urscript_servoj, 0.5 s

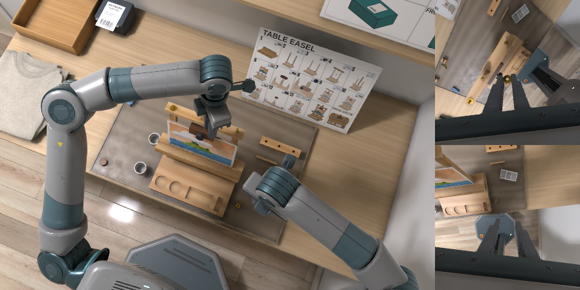R joints 130 41 -89 117 -51 100 91, 424 -181 366, 0 0 -100, -20 -98 0, 34. L joints 130 14 -104 78 137 -100 18, 545 36 397, -16 -1 -99, -69 -72 12, 18. Torso joints 614. Camera 235 -135 1455, 25 12 -96, 43 -90 0
servoj([2.2637, 0.7215, -1.5546, 2.0411, -0.8866, 1.7416, 1.5828]) # right
rq_move(187) # right
servoj([2.2772, 0.2521, -1.8123, 1.3572, 2.3885, -1.7500, 0.3081]) # left
rq_move(220) # left
set_torso([0.614])

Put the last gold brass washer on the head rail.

servoj([2.2654, 0.7204, -1.5534, 2.0415, -0.8842, 1.7409, 1.5848]) # right
servoj([2.1954, 0.0079, -1.8879, 0.9487, 2.4272, -1.8299, 0.4684]) # left
rq_move(239) # left
